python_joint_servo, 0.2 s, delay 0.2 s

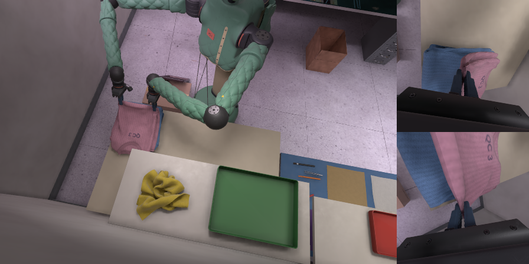R joints 88 56 -103 110 -109 54 -61, 794 -252 181, 36 22 -91, 77 47 42, 7. L joints 95 17 -111 113 66 -85 41, 676 -58 182, 36 22 -91, 78 47 42, 7. Torso joints 730. Camera 1009 573 1434, -30 -23 -93, -67 74 4
right.servo_j([1.533, 0.980, -1.800, 1.927, -1.911, 0.937, -1.057])
right.gripper.move(0.007)
left.servo_j([1.658, 0.300, -1.945, 1.968, 1.161, -1.490, 0.716])
left.gripper.move(0.007)
torso.move(0.730)

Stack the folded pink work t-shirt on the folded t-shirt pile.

right.servo_j([1.526, 0.992, -1.802, 1.938, -1.923, 0.928, -1.054])
right.gripper.move(0.006)
left.servo_j([1.654, 0.287, -1.951, 1.972, 1.149, -1.501, 0.735])
left.gripper.move(0.000)
